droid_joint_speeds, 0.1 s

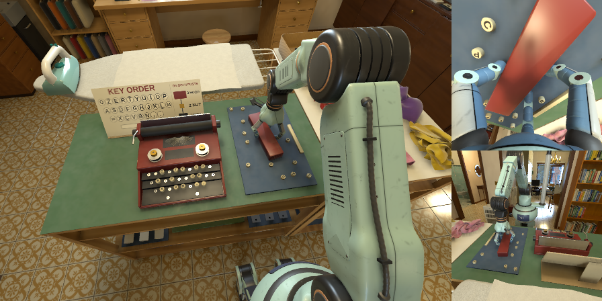R joints 4 42 87 0 43 75, 547 -44 856, -1 0 -100, 18 -98 0, 65, tips 0 -46 146, 31 22 145, -31 22 145. Torso joints 277. Base. Head -8 56. Camera 43 200 1515, 55 -8 -83, -14 -99 0

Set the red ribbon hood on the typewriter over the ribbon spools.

[0.00, 0.00, 0.00, 0.00, 0.00, 0.00, 0.65, 0.000, 0.000, -0.009, 0.013, -0.012, -0.009, -0.013, -0.007, -0.009, 0.000, 0.000, 0.000, 0.00, 0.00, 0.00]
